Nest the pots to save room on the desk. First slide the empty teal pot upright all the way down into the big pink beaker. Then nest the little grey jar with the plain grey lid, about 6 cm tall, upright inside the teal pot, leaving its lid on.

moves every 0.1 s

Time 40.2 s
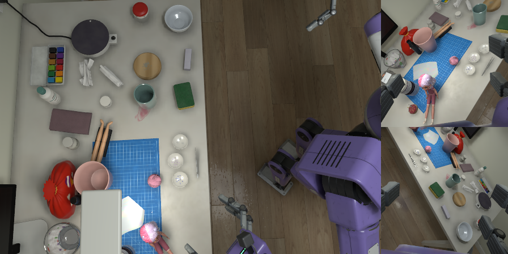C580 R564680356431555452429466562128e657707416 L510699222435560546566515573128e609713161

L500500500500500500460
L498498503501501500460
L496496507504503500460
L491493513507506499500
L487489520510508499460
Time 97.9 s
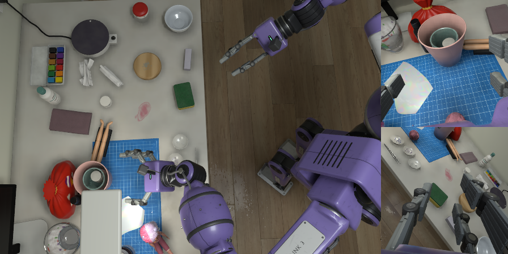C580 R533723337424553462440467573043e642678416 L450749251418557498498500600128e533678184

L501497500
hold
hold
L500500500
hold
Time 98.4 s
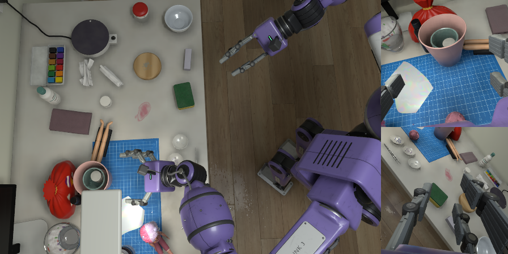C580 R533723337424553462440467573043e642678416 L450749251418557498498500600128e533678184

hold
hold
hold
hold
hold
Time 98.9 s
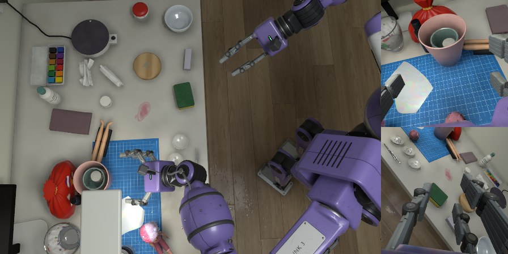C580 R533723337424553462440467573043e642678416 L450749251418557498498500600128e533678184

done
